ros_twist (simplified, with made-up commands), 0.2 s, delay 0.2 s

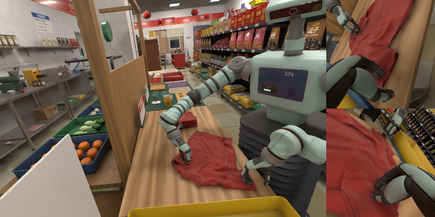R 533 -116 835, 0 1 -100, -14 99 1, 8, tips 13 30 104, 17 50 105, 4 52 105. L 388 133 844, -7 20 -98, -58 79 20, 35, tips 13 -15 105, 18 -62 105, 3 -63 105. Base. Camera 840 373 1333, -39 -84 -37, -89 45 -10

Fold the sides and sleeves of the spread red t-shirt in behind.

right_twist: {linear: {x: 0.000, y: 0.000, z: 0.000}, angular: {x: 0.00, y: 0.00, z: 0.00}}
right_gripper: {position: 0.011}
right_thumb: {thumb_x: 0.000, thumb_y: 0.000, thumb_z: 0.000}
right_index: {index_x: 0.000, index_y: 0.000, index_z: 0.000}
right_middle: {middle_x: 0.000, middle_y: 0.000, middle_z: 0.000}
left_twist: {linear: {x: 0.007, y: -0.009, z: -0.010}, angular: {x: -0.19, y: -0.11, z: 0.21}}
left_gripper: {position: 0.033}
left_thumb: {thumb_x: 0.000, thumb_y: 0.000, thumb_z: 0.000}
left_index: {index_x: 0.000, index_y: -0.001, index_z: -0.006}
left_middle: {middle_x: 0.000, middle_y: 0.000, middle_z: 0.000}
cmd_vel: {linear: {x: 0.000, y: 0.000}, angular: {z: 0.00}}
